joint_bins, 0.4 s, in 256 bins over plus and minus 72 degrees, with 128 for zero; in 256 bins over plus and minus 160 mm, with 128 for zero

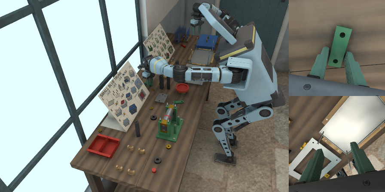R joints 147 58 -80 110 -66 113 92, 432 -298 255, 0 0 -100, -57 -82 0, 50. L joints 123 19 -95 50 92 -86 -168, 682 196 16, 1 1 -100, -34 -94 -1, 30. Torso joints 315. Base. Camera 90 1572 1083, 33 -71 -62, -92 -37 -7

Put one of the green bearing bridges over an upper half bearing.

128 128 128 128 128 128 128 115 129 128 129 128 128 127 129 27 128 128 128 128
